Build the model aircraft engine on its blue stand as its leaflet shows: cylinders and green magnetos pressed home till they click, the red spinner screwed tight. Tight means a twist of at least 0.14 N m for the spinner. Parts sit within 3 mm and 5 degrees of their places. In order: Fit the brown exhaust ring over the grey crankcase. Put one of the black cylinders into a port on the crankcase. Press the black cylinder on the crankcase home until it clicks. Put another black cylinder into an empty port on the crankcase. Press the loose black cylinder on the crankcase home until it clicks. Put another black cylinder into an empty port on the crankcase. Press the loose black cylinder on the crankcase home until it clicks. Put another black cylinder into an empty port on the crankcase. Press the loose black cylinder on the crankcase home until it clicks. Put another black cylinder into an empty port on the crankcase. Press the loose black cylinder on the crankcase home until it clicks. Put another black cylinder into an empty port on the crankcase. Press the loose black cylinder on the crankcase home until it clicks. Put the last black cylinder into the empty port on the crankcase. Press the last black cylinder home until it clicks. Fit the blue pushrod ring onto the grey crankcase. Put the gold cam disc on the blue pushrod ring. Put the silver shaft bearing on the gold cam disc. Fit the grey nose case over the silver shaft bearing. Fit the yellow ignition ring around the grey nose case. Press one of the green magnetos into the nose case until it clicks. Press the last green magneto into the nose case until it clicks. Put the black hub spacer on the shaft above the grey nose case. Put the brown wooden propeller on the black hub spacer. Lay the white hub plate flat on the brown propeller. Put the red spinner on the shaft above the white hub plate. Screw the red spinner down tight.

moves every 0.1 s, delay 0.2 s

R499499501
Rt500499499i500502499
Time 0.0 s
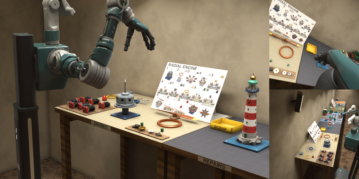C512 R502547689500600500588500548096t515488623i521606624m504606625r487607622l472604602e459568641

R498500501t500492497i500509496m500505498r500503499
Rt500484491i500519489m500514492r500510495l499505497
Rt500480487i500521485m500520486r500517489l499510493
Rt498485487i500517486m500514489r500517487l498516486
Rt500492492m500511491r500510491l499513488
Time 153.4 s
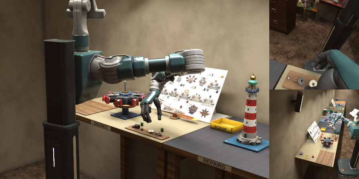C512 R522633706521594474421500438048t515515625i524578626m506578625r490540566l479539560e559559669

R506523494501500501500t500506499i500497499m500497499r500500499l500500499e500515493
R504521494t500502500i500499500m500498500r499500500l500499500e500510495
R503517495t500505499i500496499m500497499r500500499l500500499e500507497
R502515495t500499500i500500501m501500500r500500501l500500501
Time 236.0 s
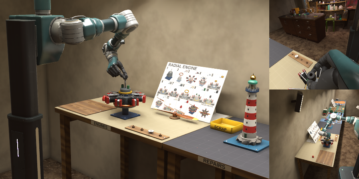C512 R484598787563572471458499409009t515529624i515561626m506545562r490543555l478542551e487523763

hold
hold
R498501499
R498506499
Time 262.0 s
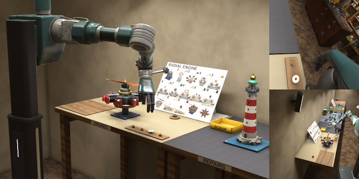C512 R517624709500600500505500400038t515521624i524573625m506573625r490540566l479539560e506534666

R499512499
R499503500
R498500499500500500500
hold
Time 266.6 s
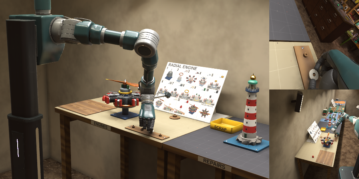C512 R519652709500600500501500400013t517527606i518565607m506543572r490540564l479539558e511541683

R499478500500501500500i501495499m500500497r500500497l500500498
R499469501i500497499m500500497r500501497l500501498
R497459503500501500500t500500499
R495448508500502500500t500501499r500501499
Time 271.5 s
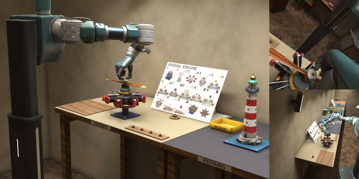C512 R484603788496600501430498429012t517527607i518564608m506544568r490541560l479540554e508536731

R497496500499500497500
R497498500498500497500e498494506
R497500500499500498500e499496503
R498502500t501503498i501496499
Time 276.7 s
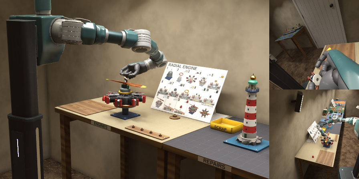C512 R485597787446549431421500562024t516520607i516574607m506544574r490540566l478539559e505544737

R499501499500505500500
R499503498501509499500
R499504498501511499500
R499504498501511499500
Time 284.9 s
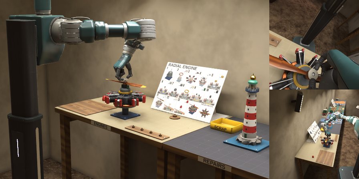C512 R485603788518598508421519441012t517528607i518564608m506545563r490543556l478542551e510530726

hold
R498501499
hold
R499501499
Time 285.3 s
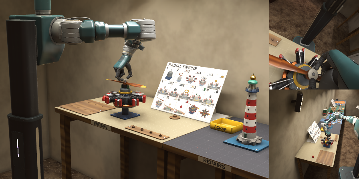C512 R485603788518598508421519441012t517528607i518564608m506545563r490543556l478542551e510531726

hold
hold
hold
R498500500t500504497i500496499
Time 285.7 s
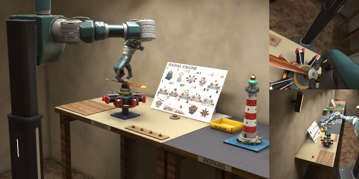C512 R485604788518598508421519441012t517528607i518564608m506545563r490543556l478542551e510531726

R498501500
R498502500
R498503499
hold
hold
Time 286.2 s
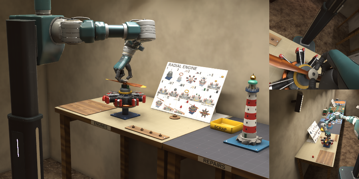C512 R485605788518598508421519441012t517528607i517565608m506545563r490543556l478542551e510531727

hold
Rt500502498i500497499
Rt500501500i500499500
R498498500t500499500i500501500
R498496500t500498500i500502500
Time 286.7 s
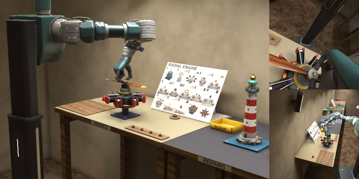C512 R485605788518598508421519441012t517528607i517565608m506545563r490543556l478542551e510531727

R499489500t500497500i500503500
R499481501500498500500t500497500i500503500m500500501r500500501
R496474506500491500500t499493499i499507499m500499505r500499502l500500503
R493474513500482501500m500498507r500498506l501498505e493486520
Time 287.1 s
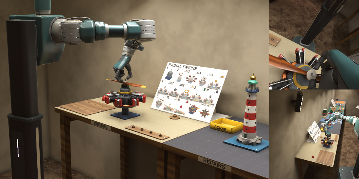C512 R485604788518598508421519441014t517526607i517567608m506545563r490543556l478542551e510531726

R491486521499474501500m500499507r500499504l501497506
R489499525499468501500t500499500m500500506r500497504l501498504
R488507527498465501500r500498503l500500502
R488508526498464501500r500499503l500500502
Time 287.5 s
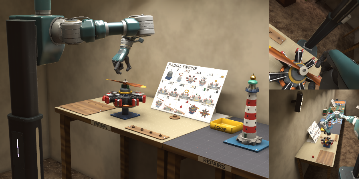C512 R483594793514598512438518424024t516519606i516574608m506543570r490541561l478540556e507526734

R488508526499464501500
R489507526499465501500
R489508527498465500500r500501501l501500501e476500532
R488508527498465500500r500501501e474493531
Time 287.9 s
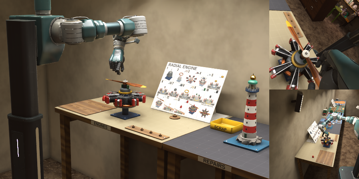C512 R478597804507599514478515404025t516519606i516574608m506543574r490539564l478539559e499528749

R488507527499465500500r500501501e475491527
R488507527499465500500
R488507527499464500500
R488508527499464499500
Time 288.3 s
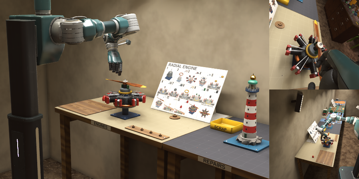C512 R473601815499599513529513405025t516519606i516574608m506543574r490540565l479539560e488526762

R488508528499464499500
R487508528499465499500
R487508527499465499500
R488508527499465498500
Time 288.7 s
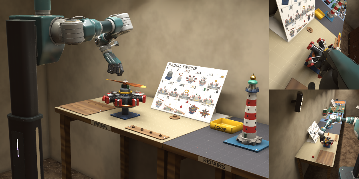C512 R468605829493599508578510438025t516519606i516574608m506543574r490540566l479539560e480526769

R488508527499465498500
R487508527500464499500
R487508527500464499500
R487508527500465499500
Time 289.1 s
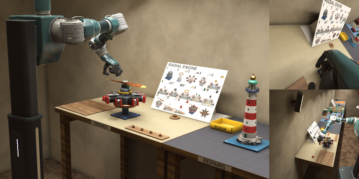C512 R463608841493600502599507485025t516519606i516574608m506543574r490540566l479539560e474527774

R487508527501465498500
R487508527501465499500
R487509526501464499500
R488510526501464499500
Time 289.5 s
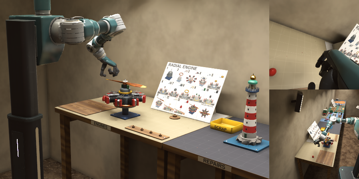C512 R458612852495600498593505537025t516519606i516574608m506543574r490540566l479539560e471528775

R488512527502465499500
R487517526502465500500
R488527523502468500500
R490535519502474500500
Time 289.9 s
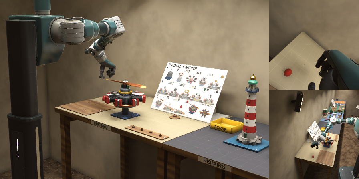C512 R454615863499600497566503575025t516519606i516574608m506543574r490540566l479539560e470532776

R493533512501484500500
R496525505501493501500
R498513500
hold
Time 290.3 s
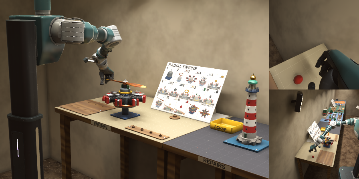C512 R449629873501600499527501596025t516519606i516574608m506543574r490540566l479539560e465544777

hold
hold
hold
hold
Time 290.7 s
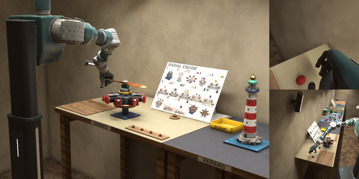C512 R449632873500600500526500597025t516519606i516574608m506543574r490540566l479539560e464547777

Rt500500501i500501502m500500501
R499499499t501496508i500508510m499501512
Rt503486515i502519516m498514534
Rt500475516i504526513m499544547
Rt499475508i507520505m501557535
Rm502543514
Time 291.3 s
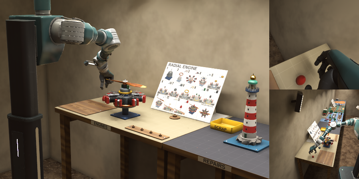C512 R449632873500600500526500597037t518513615i516585619m505545591r490540566l479539560e464547777

Rt498493498i503502499m502523501
hold
Ri501503499
hold
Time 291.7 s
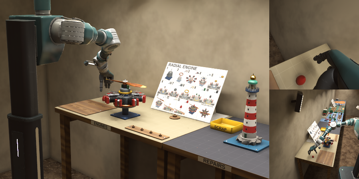C512 R449632873500600500526500597096t516488623i523602625m506604626r490540566l479539560e464547777

R499500499t500509502i501499500m500497500
R499503499t500515502i500492500m500491500
R499506498t500516501i500490500m500488500
R499506498t500512500i500492499m500488500
R498506499t499510500i500491499m500488500
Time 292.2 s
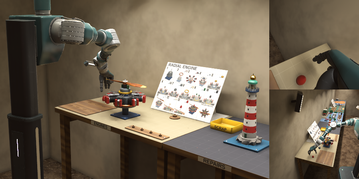C512 R449633873500600500526500597089t515496624i524599626m507602625r490540566l479539560e464547777

R498506499t499512500i500489500m500488500e497512497
R498507498t500506500i500488500m500488500e498514497
R500507498t500503500i500495500m500495500
R499507498t500502500i500495500m500495500
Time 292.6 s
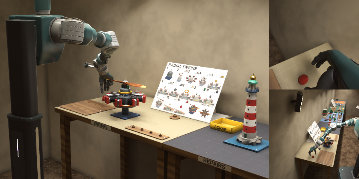C512 R449636873499600500526500597055t515514625i524583625m507583625r490540566l479539560e463550777

R498507498t500503500i500496500m500496500
R498509498t500499500i500499500m500499500e494513499
R498514499t500505499i500497499m500497499r500500499l500500499e491519497
R498519499t500502500i500499500m500499500r500500501e486523497
